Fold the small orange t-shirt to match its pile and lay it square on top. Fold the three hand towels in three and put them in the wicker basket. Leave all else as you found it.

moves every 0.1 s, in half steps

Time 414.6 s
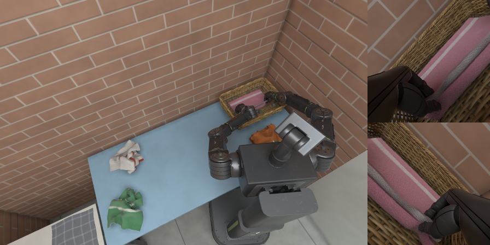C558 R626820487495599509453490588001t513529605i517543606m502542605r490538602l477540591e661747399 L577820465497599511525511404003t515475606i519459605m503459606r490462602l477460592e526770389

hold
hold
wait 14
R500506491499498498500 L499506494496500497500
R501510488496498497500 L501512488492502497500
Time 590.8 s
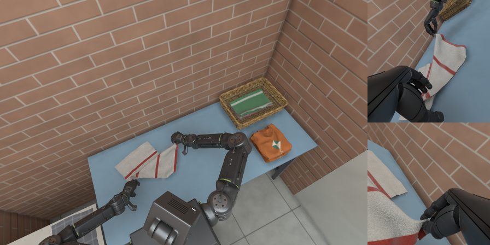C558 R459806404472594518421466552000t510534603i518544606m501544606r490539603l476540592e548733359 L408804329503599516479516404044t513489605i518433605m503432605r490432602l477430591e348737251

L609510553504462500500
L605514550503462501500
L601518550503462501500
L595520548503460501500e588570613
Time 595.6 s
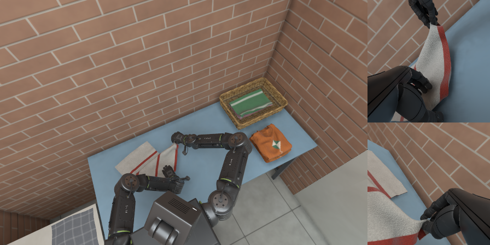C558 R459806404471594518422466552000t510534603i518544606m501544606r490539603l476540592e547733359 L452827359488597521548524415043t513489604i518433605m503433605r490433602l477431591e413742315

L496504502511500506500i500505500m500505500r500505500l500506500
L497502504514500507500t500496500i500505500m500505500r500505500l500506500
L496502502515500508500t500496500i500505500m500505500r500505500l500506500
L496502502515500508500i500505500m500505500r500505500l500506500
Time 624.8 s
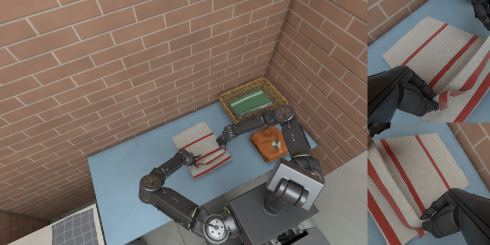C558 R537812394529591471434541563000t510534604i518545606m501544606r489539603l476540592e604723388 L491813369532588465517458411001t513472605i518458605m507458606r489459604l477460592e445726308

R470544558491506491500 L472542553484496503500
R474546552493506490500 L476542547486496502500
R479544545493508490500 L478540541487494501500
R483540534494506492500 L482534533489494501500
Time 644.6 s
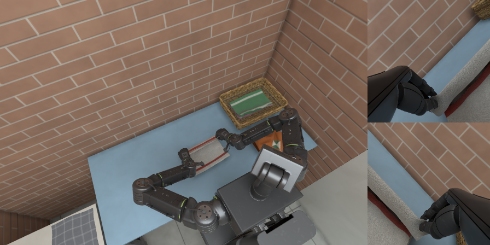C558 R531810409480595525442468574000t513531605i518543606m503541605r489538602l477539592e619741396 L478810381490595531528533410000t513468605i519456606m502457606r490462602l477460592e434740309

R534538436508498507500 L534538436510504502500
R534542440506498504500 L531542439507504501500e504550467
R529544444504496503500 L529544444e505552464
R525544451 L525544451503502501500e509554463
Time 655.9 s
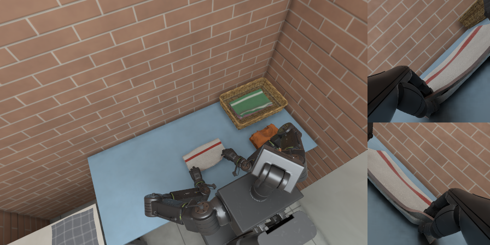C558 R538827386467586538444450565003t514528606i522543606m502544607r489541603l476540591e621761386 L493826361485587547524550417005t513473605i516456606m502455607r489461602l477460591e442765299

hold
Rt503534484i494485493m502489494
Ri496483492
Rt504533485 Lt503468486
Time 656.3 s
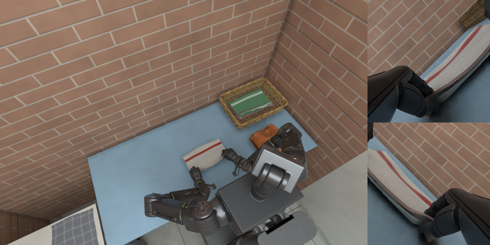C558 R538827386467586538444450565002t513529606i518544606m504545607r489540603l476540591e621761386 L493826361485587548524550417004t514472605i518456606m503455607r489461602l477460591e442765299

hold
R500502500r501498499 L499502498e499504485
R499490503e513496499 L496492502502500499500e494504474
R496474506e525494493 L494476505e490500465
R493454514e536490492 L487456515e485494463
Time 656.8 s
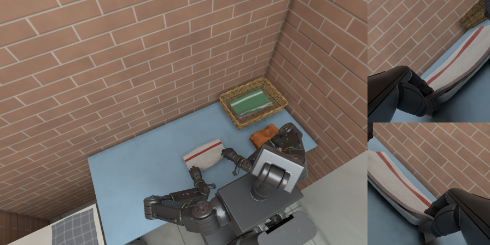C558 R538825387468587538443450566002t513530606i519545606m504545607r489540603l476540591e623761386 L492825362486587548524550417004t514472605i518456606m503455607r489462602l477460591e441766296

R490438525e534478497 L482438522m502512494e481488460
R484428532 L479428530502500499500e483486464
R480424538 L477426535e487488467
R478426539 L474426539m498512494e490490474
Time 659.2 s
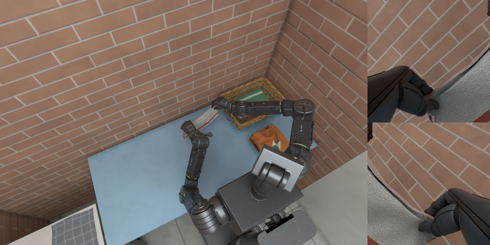C558 R524767444461587530431451553002t514530606i518545606m504545607r490539602l476540591e627721396 L484767410477587543542549424003t514471605i518456606m506455607r489462602l477460591e485787315

R503464582503492501500 L525464557502490504500e561468569
R504470575502494499500 L525468553504492503500e544466561
R505476562500494500500 L520476543503494501500
R503482545 L516484530503494501500
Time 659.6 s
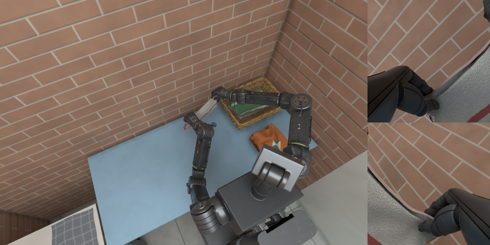C558 R525762458459587528429450550002t514530606i518545606m504545607r490539602l476540591e621713398 L488761419474587542546549426003t514471605i518456606m506455607r489462602l477460591e494782325

R501488526 L509490515
hold
R500500500502500499500 L500498500
hold
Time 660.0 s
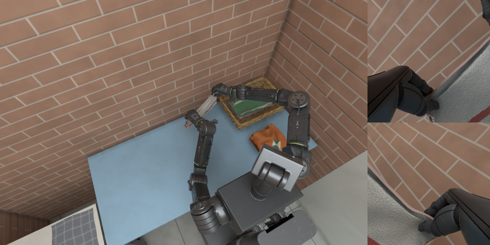C558 R525760462459587528428450549002t514530606i518545606m504545607r490539602l476540591e618709398 L489760422473587542547550427003t513471605i518456606m506455607r489462602l477460591e495781328

hold
hold
hold
hold
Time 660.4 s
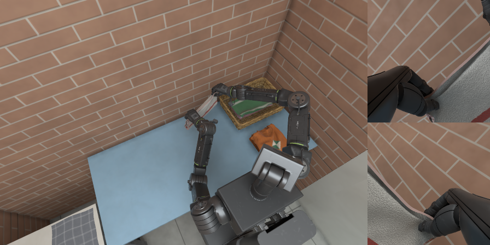C558 R525760462459587528428450549002t514530606i518545606m504545607r490539602l476540591e618710398 L489760422473586542547550427003t513471605i518456606m506455607r489462602l477460591e495780328

R497500495 L497500495
R497500493
hold
hold
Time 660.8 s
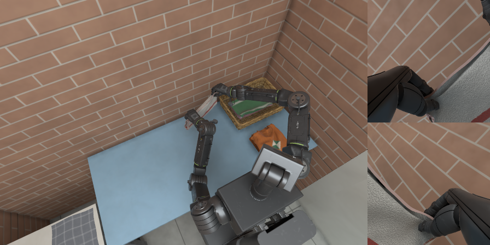C558 R525760461459587528428450549002t514530606i518545606m504545607r490539602l476540591e618710398 L489760422473586542547550427003t513471605i518456606m506455607r489462602l477460591e495781328

L498502496
hold
hold
hold
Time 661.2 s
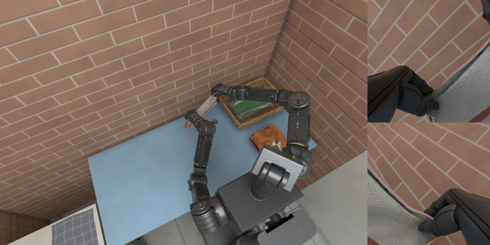C558 R525760461459587528428450549002t514530606i518545606m504545607r490539602l476540591e618710398 L489760422473586542547550427003t513471605i518456606m506455607r489462602l477460591e495781328

hold
hold
hold
hold
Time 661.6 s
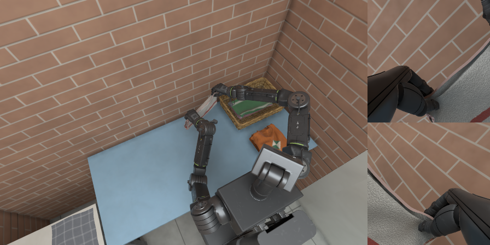C558 R525760461459587528428450549002t514530606i518545606m504545607r490539602l476540591e618710398 L489760422473586542547550427003t513471605i518456606m506455607r489462602l477460591e495781328

hold
hold
hold
hold
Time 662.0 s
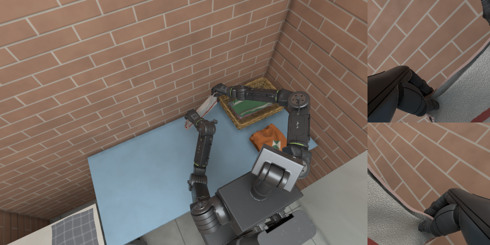C558 R525760461459587528428450549002t514530606i518545606m504545607r490539602l476540591e618710398 L489760422473586542547550427003t513471605i518456606m506455607r489462602l477460591e495781328

hold
hold
hold
hold
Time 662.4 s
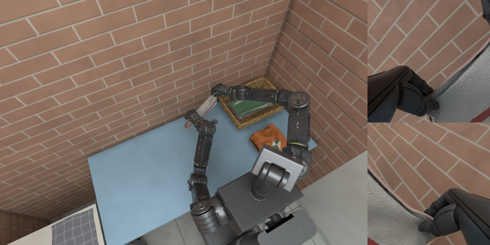C558 R525760461459587528428450549002t514530606i518545606m504545607r490539602l476540591e618710398 L489760422473586542547550427003t513471605i518456606m506455607r489462602l477460591e495781328

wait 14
L500500496505510502500e477500493
L499498494511518506500e450504484
L499500494517526508500e429504476
L497500495517528508500e423502472
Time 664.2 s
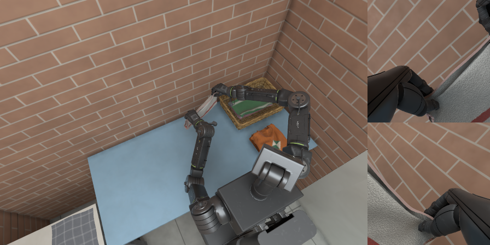C558 R525760461459587528428450549002t514530606i518545606m504545607r490539602l476540591e618710398 L489760422474583549540555427003t514471605i518456606m506455607r489462602l477460591e489782325

L497500495517528508500
L499500494517526508500e436498472
L499500494511520506500
L500500496
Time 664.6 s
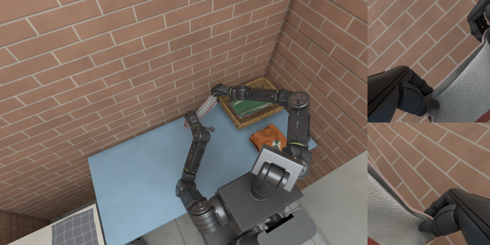C558 R525760461459587528428450549002t514530606i518545606m504545607r490539602l476540591e618710398 L489759422479577560526563427003t514471605i518455606m506455607r489462602l477460591e478782320

hold
hold
L499500498502500499500
L498500496
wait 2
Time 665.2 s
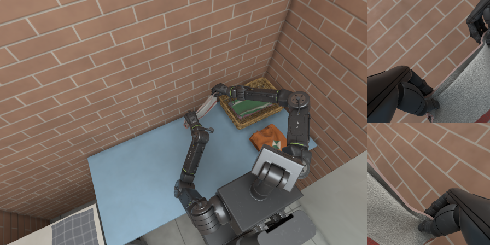C558 R525760461459587528428450549002t514530606i518545606m504545607r490539602l476540591e618710398 L489759422480577561525564427003t514471605i518455606m506455607r489462602l477460591e477782319

hold
Le489492505
L501500497e451468510
Le410438516
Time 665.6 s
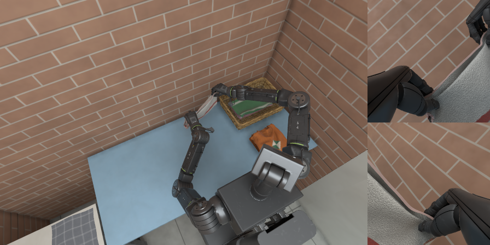C558 R525760461459587528428450549002t514530606i518545606m504545607r490539602l476540591e618710398 L490759422480577561524564427003t514471605i518455606m506455607r489462602l477460591e475781320

Le388410520
L496502497e387392522
Le399380525
Le414372525
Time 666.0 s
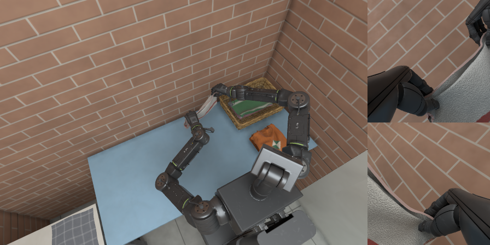C558 R525760461459587528428450549002t514530606i518545606m504545607r490539602l476540591e618710398 L490759422479576561524565428003t514471605i518455606m506455607r489462602l477460591e457765323

Le430366526
Le446362526
Le462360527
Le477358526
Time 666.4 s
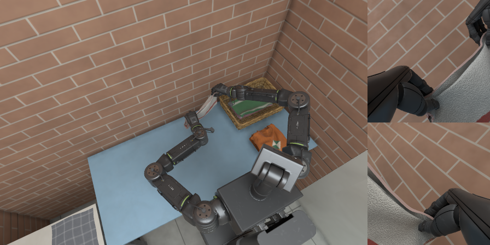C558 R525760461459587528428450549002t514530606i518545606m504545607r490539602l476540591e618710398 L490759422480576562524565428003t514471605i518455606m506455607r489462602l477460591e447743328

Le493354528
Le511354528
L496500495e524366527
Le521406517
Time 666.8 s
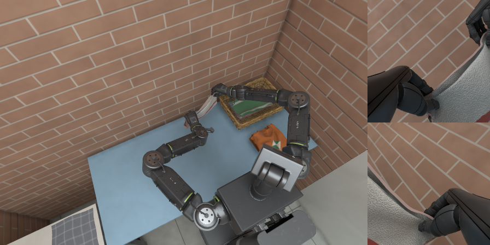C558 R525760461459587528428450549002t514530606i518545606m504545607r490539602l476540591e618710398 L490759422480576562524565428003t514471605i518455606m506455607r489462602l477460591e447719332

hold
hold
hold
hold
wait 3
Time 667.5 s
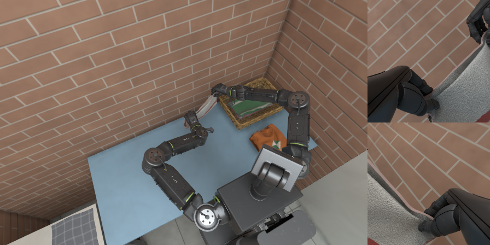C558 R525760461459587528428450549002t514530606i518545606m504545607r490539602l476540591e618710398 L489759422480577561525564427003t514471605i518455606m506455607r489462602l477460591e449713333

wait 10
B501499498
B505495489
B511488474
R504504503 B517480457
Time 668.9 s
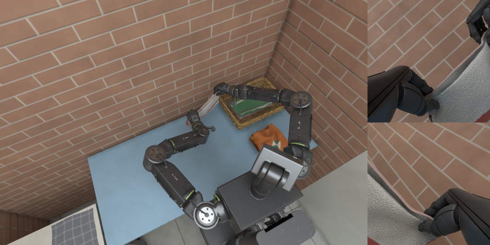C558 R531759464461587530430450551002t514530606i518545606m504545607r490539602l476540591e623710399 L494759426482576562522564427003t514471605i518455606m506455607r489462602l477460591e452714340

B522474444
B526470435
B528467430
B527467430
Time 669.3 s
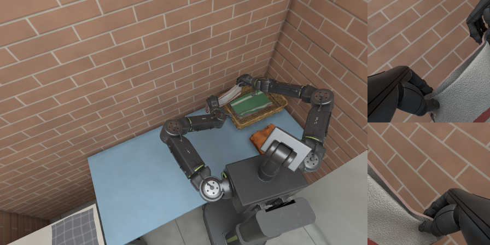C558 R572761482466587536441451563002t513530606i518545606m504545607r490539602l476540591e649710399 L529760451494577564508564424003t515471605i518455606m506455607r489462602l477460591e470714373

B525470436
Rm500488494 B522475445
B517481458
B510488474
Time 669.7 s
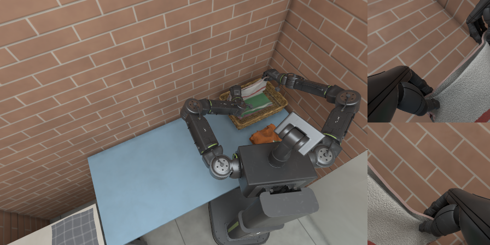C558 R611760490472587541452450572002t513530606i518545606m504545607r490539602l476540591e673710395 L563759466504577564495564423003t515471605i518455606m506455607r489462602l477460591e491713399

hold
hold
hold
hold
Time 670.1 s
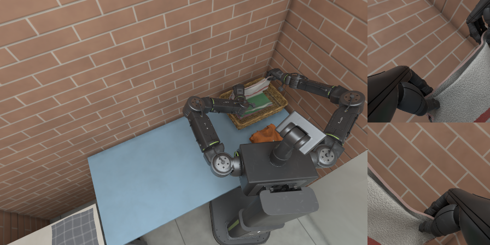C558 R614760489473587542453450573002t512530606i518545606m504545607r490539602l476540591e675710395 L565759467505577564494564424003t515471605i518455606m506455607r489462602l477460591e494713401

hold
hold
hold
hold
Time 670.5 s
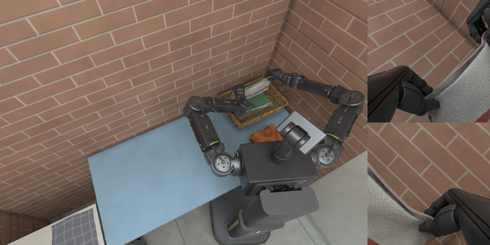C558 R615760490473587542453450573002t512530606i518545606m504545607r490539602l476540591e675710395 L566759467505577564494564423003t515471605i518455606m506455607r489462602l477460591e494714401

hold
hold
hold
hold
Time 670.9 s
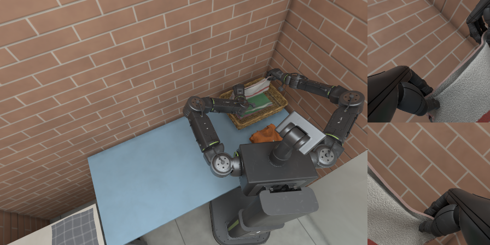C558 R614760490473587542453450573002t512530606i518545606m504545607r490539602l476540591e675710395 L566759467505577564494564424003t515471605i518455606m506455607r489462602l477460591e494714401

hold
hold
hold
hold
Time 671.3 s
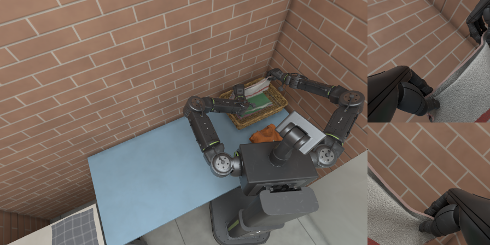C558 R614760490473587542453450573002t512530606i518545606m504545607r490539602l476540591e675710395 L566759467505577564494564423003t515471605i518455606m506455607r489462602l477460591e494714401

hold
hold
hold
hold
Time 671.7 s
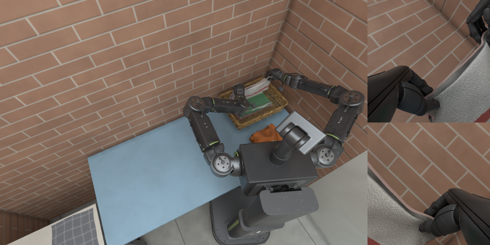C558 R614760490473587542453450573002t512530606i518545606m504545607r490539602l476540591e675710395 L566759467505577564494564423003t515471605i518455606m506455607r489462602l477460591e494714401

hold
hold
hold
hold
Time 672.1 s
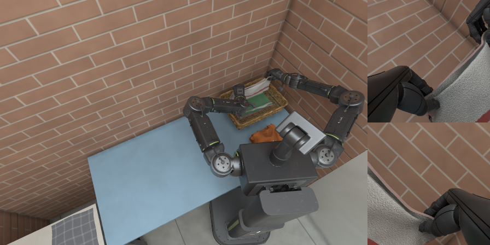C558 R614760490473587542453450573002t512530606i518545606m504545607r490539602l476540591e675710395 L566759467505577564494564423003t515471605i518455606m506455607r489462602l477460591e494714401

hold
hold
hold
hold
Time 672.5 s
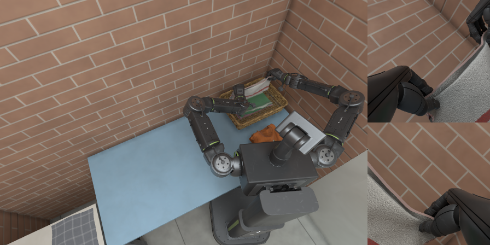C558 R614760490473587542453450573002t512530606i518545606m504545607r490539602l476540591e675710395 L566759467505577564494564423003t515471605i518455606m506455607r489462602l477460591e494714401

hold
R500500509503500501500 L501500511498498501500
R504502522504500503500 L503502525496496500500
R506506541506500504500 L507506543494492501500
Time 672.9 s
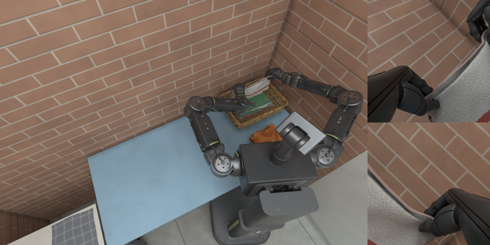C558 R615760492472586543453449572002t512530606i518545606m504545607r490539602l476540591e674710396 L566760470504578563495563422003t515471605i518455606m506455607r489462602l477460591e495714402

R509510551509500505500 L508510556491490500500
R507512557510502507500 L506512559491490500500e542502514
R505516553510502507500 L504518556491488500500
R499522549 L500526551493488499500
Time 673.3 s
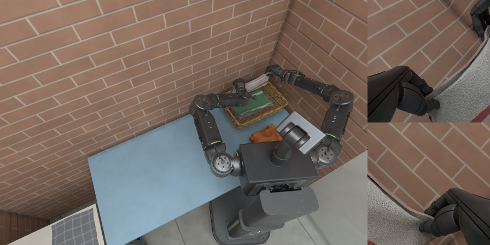C558 R616762502470583547455444570002t512530606i518545606m504545607r490539602l476540591e669715400 L567762480500581558500558419003t515471605i518455606m506455607r489462602l477460591e501715404

R497532546 L495536546494486501500
R493546541 L493546541496484500500
R493556532499500498500 L493556532497484499500
R494562520498500496500 L496562520497484499500e544540508
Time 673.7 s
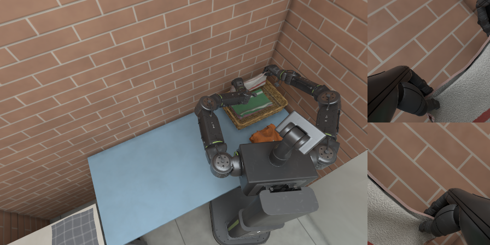C558 R615770509469583547455444570002t512530606i518545606m504545607r490539602l476540591e661721405 L567770487495583556508556417003t515471605i518455606m506455607r489462602l477460591e508720406

R498564505496502497500 L499566507496486500500e537534505
R500564496496502495500 L502564495496488500500
R503562488493502494500 L504562489493488499500
R506558480489500492500 L507560481488490497500
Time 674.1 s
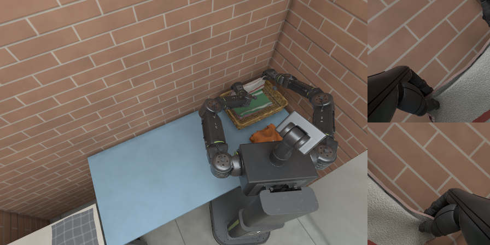C558 R616781509472585544454448572002t512530606i518545606m504545607r490539602l476540591e657727407 L567781487491585552514553416003t515471605i518455606m506455607r489462602l477460591e514727406

R507556472487500491500 L510556473483492497500
R512554464484500490500 L512552465480492496500
R515552457483500488500 L516552459480492496500e520516500
R517548457483500488500 L518550458480494496500
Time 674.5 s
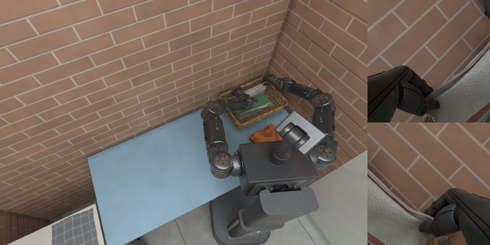C558 R618790503477590536451457576002t512530606i518545606m504545607r490539602l476540591e657727407 L570790481491590542519543412003t514471605i518455606m506455607r489462602l477460591e517731406

R517548457481500487500 L518548458478494495500
R515548457481500487500 L516548459478494495500
R515548457478500486500 L516548459477494493500
R515548457480500485500 L516548459477496493500
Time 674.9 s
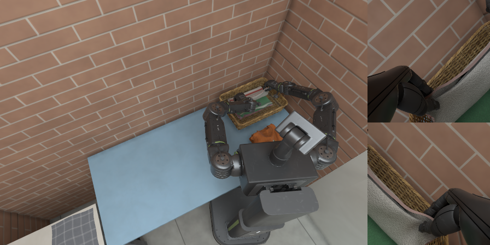C558 R621799496484595526449470580002t512530606i518544606m504545607r490539602l476540591e658725407 L573799474493595530523530408003t514472606i518456606m506455607r489462602l477460591e519735406

R515548457481500487500 L516548459477496493500
R514544460481500489500e487492506 L513544463478496495500e509514496
R512540465483500488500e487496506 L513542467480496496500e516514497
R511534471487500491500e489498505 L510534473485498496500
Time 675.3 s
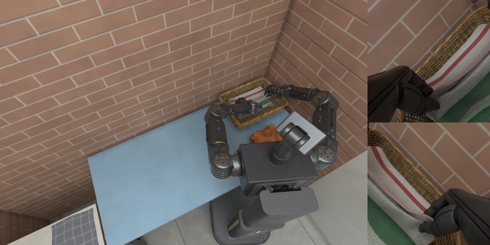C558 R624806490490598516447481583002t512529606i518544606m504545607r490539602l476540591e657723407 L576806468495598517526518405003t514472606i518456606m506456607r489462602l477460591e521738405

R508526479489500492500e491500504 L508526479489498496500e505508496
R504516485 L504516485
L501506493497500499500
L498502496498500501500t502468485
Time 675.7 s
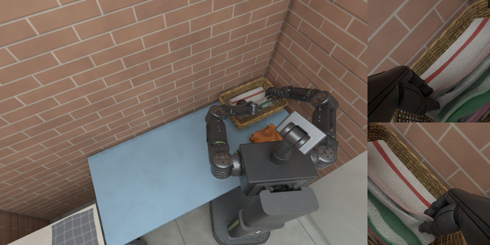C558 R625809488493599512447486583002t512529606i518544606m504544607r490539602l476540591e656723407 L577809466496599514527514405003t514472606i518456606m506456607r489462602l477460591e522740405

hold
hold
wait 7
R500504491496500497500 L502506490497500499500
R504510485494500496500 L506510484495500498500
